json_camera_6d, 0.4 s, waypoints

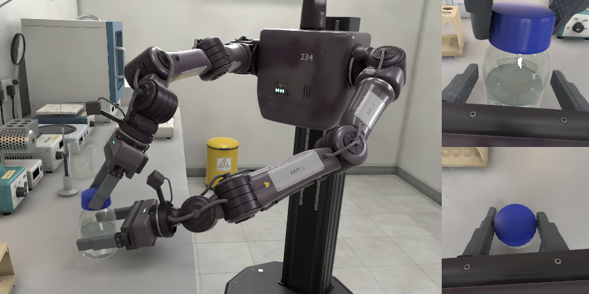R -234 92 740, -54 84 8, -33 -30 90, 54. L -244 160 764, -98 16 8, 3 -30 95, 94. Camera 436, 3 -95 -30
{"right": {"position": [-0.234, 0.092, 0.740], "rotation": [-0.773, -0.460, -0.438, -0.331, -0.297, 0.896], "gripper": 0.054}, "left": {"position": [-0.244, 0.160, 0.764], "rotation": [-0.174, -0.939, -0.295, 0.028, -0.304, 0.952], "gripper": 0.094}}

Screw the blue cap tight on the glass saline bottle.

{"right": {"position": [-0.234, 0.092, 0.741], "rotation": [-0.775, -0.462, -0.431, -0.321, -0.299, 0.899], "gripper": 0.086}, "left": {"position": [-0.245, 0.160, 0.763], "rotation": [-0.173, -0.940, -0.296, 0.016, -0.303, 0.953], "gripper": 0.099}}
